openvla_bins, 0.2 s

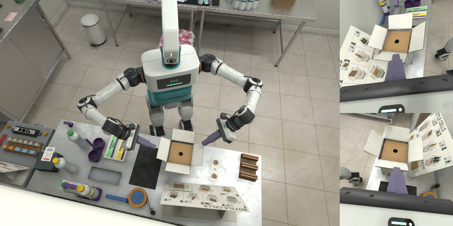R -90 178 1080, 71 44 55, -17 86 -47, 0. L 184 158 1074, -64 56 53, -14 -76 63, 0. Base. Camera 1315, -2 -48 -88

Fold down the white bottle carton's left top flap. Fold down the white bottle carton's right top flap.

128 128 128 128 128 128 0 143 139 126 152 115 126 0 128 128 128
